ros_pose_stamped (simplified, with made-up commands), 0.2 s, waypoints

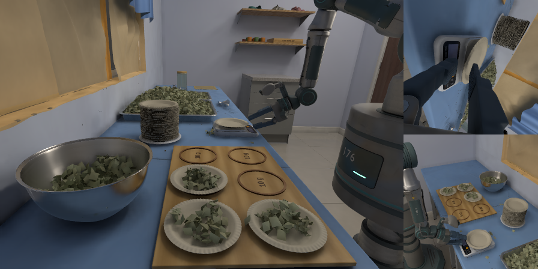R 332 -452 71, 86 -16 -48, 47 -9 88, 28. Base. Camera 617 531 342, -6 -94 -33, -100 5 3
pose: {position: {x: 0.3319, y: -0.4524, z: 0.0714}, orientation: {x: 0.661, y: 0.551, z: 0.327, w: 0.391}}
gripper: {position: 0.0279}
base: {forward: 0.0000, left: 0.0000, turn_left: 0.000}

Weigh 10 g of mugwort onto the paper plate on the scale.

pose: {position: {x: 0.3437, y: -0.4407, z: 0.0783}, orientation: {x: 0.713, y: 0.534, z: 0.272, w: 0.364}}
gripper: {position: 0.0350}
base: {forward: 0.0001, left: -0.0002, turn_left: 0.000}
